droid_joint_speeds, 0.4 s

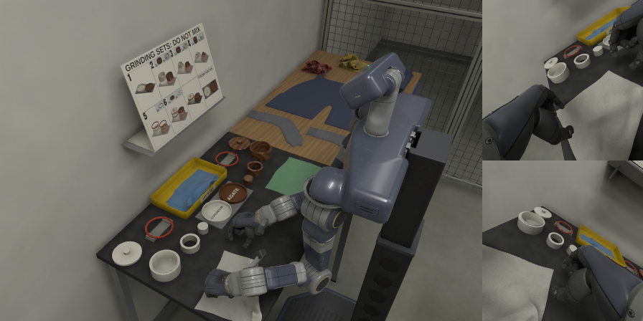R joints -49 28 -26 88 -27 -91 71, 358 193 79, 11 17 -98, 99 0 11, 24, tips 15 19 125, 15 74 126, 6 43 74, -10 41 66, -21 39 59. L joints 71 4 -5 118 42 -106 -47, 302 389 83, 5 -14 -99, -100 1 -6, 25, tips 15 -19 124, 15 -74 126, 6 -44 74, -10 -41 66, -22 -39 59. Torso joints 604. Base. Camera -92 982 1170, 38 -68 -63, -87 -49 1

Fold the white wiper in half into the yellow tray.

[0.00, 0.00, 0.00, 0.00, 0.00, 0.00, 0.00, 0.75, 0.000, 0.000, 0.000, 0.000, 0.000, 0.000, 0.000, 0.000, 0.000, 0.000, 0.000, 0.000, 0.000, 0.000, 0.000, -0.20, 0.20, -0.14, -0.23, -0.08, 0.16, 0.26, 0.74, 0.000, 0.000, 0.000, 0.000, 0.000, 0.000, 0.000, 0.000, 0.000, 0.000, 0.000, 0.000, 0.000, 0.000, 0.000, 0.000, 0.000, 0.000, 0.000]
